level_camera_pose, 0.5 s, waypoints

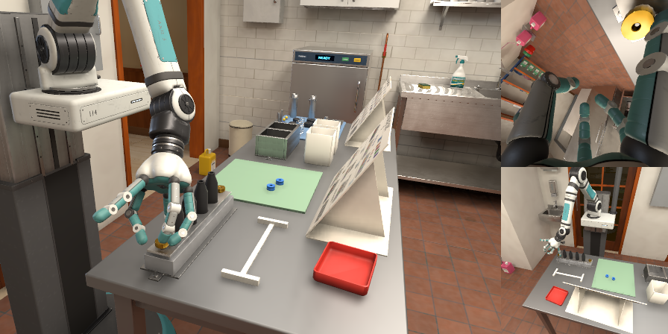R -149 355 565, -1 75 -66, 95 -20 -25, 38, tips 0 -27 147, 114 -36 129, 16 22 146, -16 22 146, -110 -36 132. Base. Camera 1348, 1 36 93, 100 -4 0
R463589391499575434595480475038t500500500i500500500m500500500r500500500l500500500 B500500500

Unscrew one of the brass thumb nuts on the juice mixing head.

R451589386499575434595479475037i499499501m501501501r499501501l497499497
